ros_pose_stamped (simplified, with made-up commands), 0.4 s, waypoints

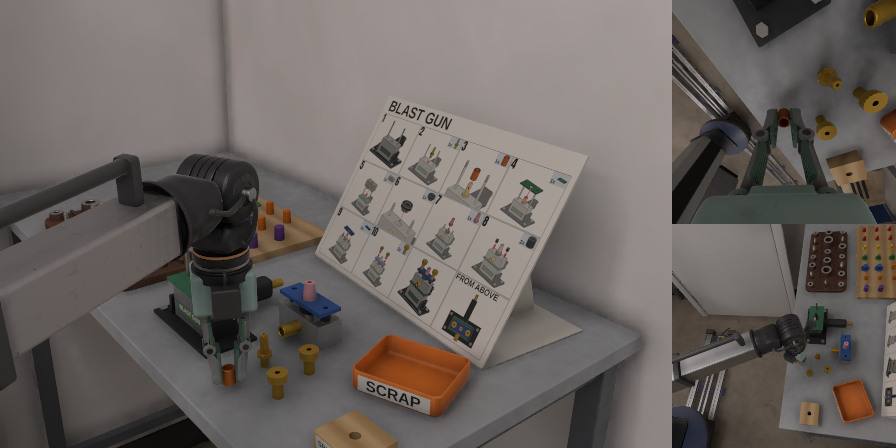R 813 344 36, 0 0 -100, 90 -43 0, 16. Camera 447 -315 522, 58 72 -37, 78 -63 1
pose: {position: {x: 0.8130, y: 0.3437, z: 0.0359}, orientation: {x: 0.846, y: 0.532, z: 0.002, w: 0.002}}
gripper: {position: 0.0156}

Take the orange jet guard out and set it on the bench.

pose: {position: {x: 0.8129, y: 0.3428, z: 0.0209}, orientation: {x: 0.847, y: 0.532, z: 0.002, w: 0.003}}
gripper: {position: 0.0000}
